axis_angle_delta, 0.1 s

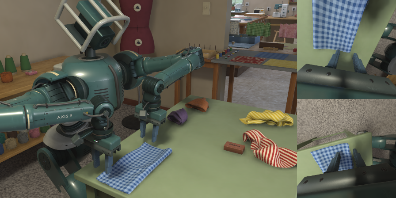R 292 -257 844, -9 2 -100, -100 1 9, 40. L 309 -15 845, -11 0 -99, -99 0 11, 40. Base. Camera 844 -820 1362, -52 78 -35, 84 55 -2

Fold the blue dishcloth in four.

right position: -0.1 0.1 1.8; rotation: -0.21 0.02 -0.98 2.3
left position: -0.1 0.5 2.3; rotation: 0.01 -0.31 -0.95 0.8
base: 0.0 0.0 0.0
